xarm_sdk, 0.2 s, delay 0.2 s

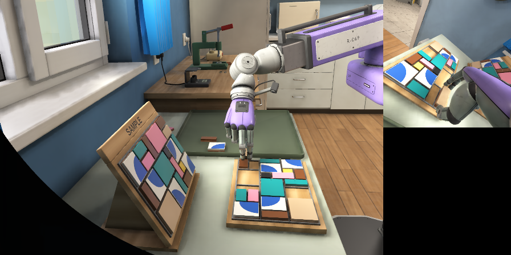R 529 330 837, -1 0 -100, 12 99 -1, 47, tips 15 17 122, 24 79 123, 7 79 123, -8 29 65, -17 30 56. Base. Camera 591 1180 1205, 9 -94 -33, -100 -8 -4
arm.set_servo_cartesian([528.6, 330.2, 836.6, -179.7, -0.5, 172.9])
arm.set_gripper_position(427)
arm.move_thumb(15.2, 17.4, 121.7)
arm.move_index(23.8, 79.4, 123.3)
arm.move_middle(6.7, 79.1, 122.5)
arm.move_ring(-7.6, 28.6, 64.6)
arm.move_little(-16.5, 30.5, 56.4)
base.move(0.0, 0.0, 0.0)

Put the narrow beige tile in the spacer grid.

arm.set_servo_cartesian([510.4, 336.0, 823.7, -179.6, -1.2, 175.4])
arm.set_gripper_position(293)
arm.move_thumb(15.7, 27.4, 120.0)
arm.move_index(23.2, 75.5, 123.2)
arm.move_middle(6.4, 73.8, 121.5)
arm.move_ring(-7.9, 28.3, 64.1)
arm.move_little(-15.8, 30.6, 58.0)
base.move(0.2, -0.1, 0.0)
